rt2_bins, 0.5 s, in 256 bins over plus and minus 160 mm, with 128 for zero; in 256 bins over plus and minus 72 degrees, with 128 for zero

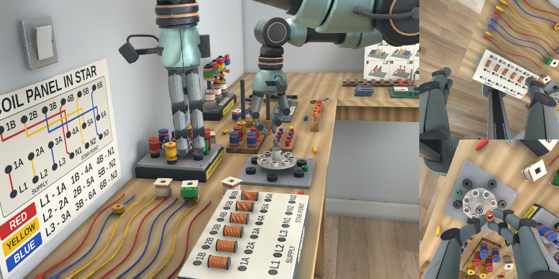R 368 -306 926, 6 4 -100, 98 18 6, 4, tips 0 -12 145, 12 14 147, -12 4 145. L 599 129 1081, 0 0 -100, 0 -100 0, 126, tips 0 75 145, 12 -74 147, -12 -74 147. Base. Camera 639 792 1288, -10 -94 -32, -99 13 -5

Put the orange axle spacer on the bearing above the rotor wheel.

0 114 122 122 128 128 130 255 128 128 128 128 128 128 128 128 128 128 128 128 128 128 128 0 128 128 128 128 128 128 128 128 128 128 128 128
